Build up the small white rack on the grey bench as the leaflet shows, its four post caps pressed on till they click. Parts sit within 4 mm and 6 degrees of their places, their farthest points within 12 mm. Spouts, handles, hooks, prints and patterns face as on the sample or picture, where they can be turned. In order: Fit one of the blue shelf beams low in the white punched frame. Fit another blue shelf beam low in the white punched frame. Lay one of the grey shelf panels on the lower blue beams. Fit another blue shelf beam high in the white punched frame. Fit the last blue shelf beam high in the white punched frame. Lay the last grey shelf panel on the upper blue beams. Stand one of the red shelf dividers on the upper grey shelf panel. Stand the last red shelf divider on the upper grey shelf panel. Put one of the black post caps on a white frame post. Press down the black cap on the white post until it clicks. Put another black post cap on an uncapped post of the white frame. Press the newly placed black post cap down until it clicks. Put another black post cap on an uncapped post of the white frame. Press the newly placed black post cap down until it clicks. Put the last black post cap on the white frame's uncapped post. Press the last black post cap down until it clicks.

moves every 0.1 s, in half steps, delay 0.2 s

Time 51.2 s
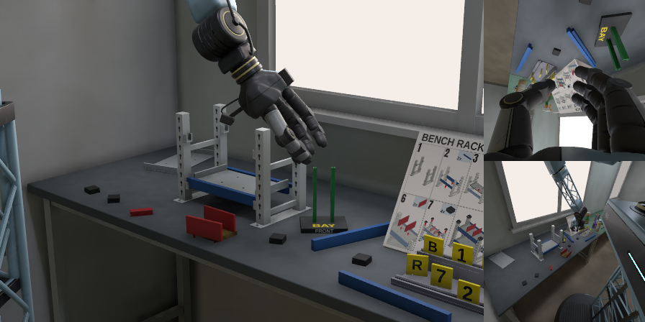C516 R535603606556581484523502597033t500471676i530527678m500527678r470527678e460455677

R544524440491526521500
R537522445497522518500
R536520447499520517500
R537520445505520516500e560496377
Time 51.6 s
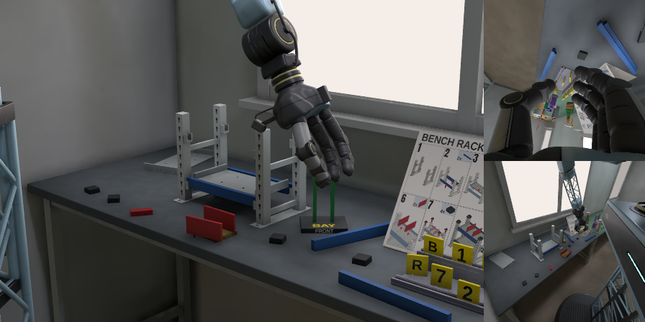C516 R545610591536586465543518588033t500471676i530527678m500527678r470527678e475452658

R538520444509520515500e553506379
R536522444511518511500e545512383
R535524441515518509500e538516378
R536526437520518510500e533522372
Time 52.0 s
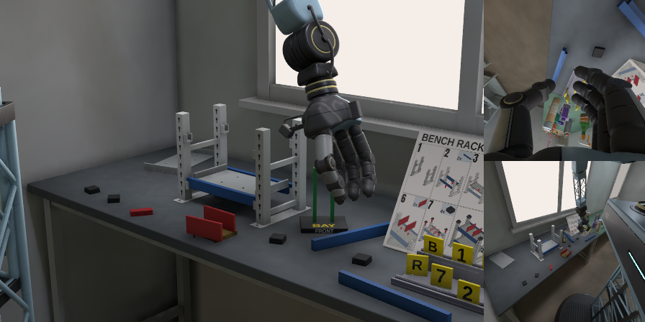C516 R552614579519591462554523581033t500471676i530527678m500527678r470527678e487452633

R536526434524520508500e527528370
R540530432526520505500e521538367
R539538429530520503500e515552365
R536544434532518502500e507560366
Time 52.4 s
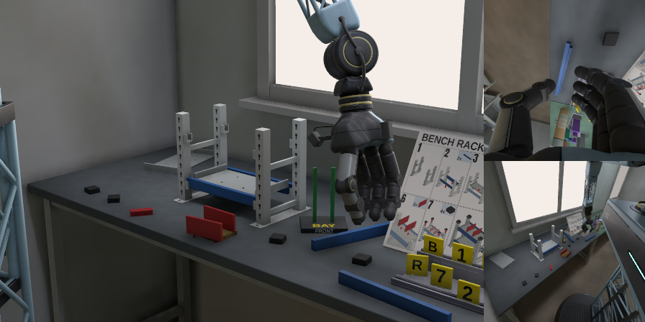C516 R559620567507596473563517575033t500471676i530527678m500527678r470527678e495457607

R528550444531516499500e499564370
R519548462527510498500e493560398
R509540482520504497500e494548430
R500530497511502499500
